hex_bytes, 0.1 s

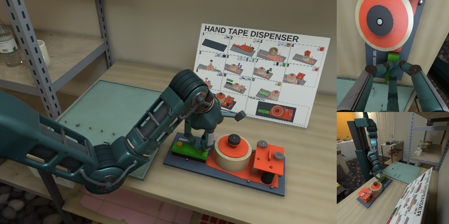R 88 543 519, 1 100 1, -65 1 -76, 0, tips 0 -7 153, 7 4 153, -7 4 153. Base. Camera 614, -1 63 78, 100 1 0

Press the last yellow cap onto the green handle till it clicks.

8018007DA800800800FFC800800800800800800800800800800800800
